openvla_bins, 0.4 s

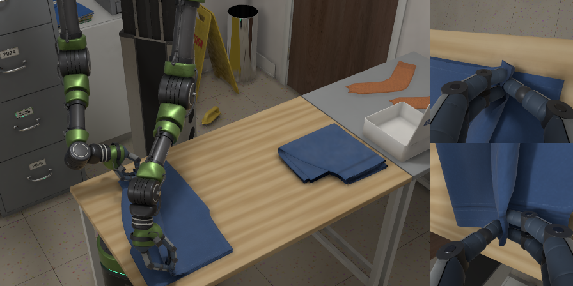R -273 102 2030, 52 50 69, -70 72 1, 0, tips 0 -6 145, 12 12 147, -12 12 147. L -132 352 1696, 52 77 36, -73 62 -28, 0, tips 0 11 144, 12 -2 146, -12 -2 146. Base. Camera 2158, -1 -79 -62

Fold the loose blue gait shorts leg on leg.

124 135 130 130 130 126 0 128 128 128 128 128 128 128 128 128 119 141 131 128 131 126 1 128 128 128 128 128 128 128 128 128 128 128 128
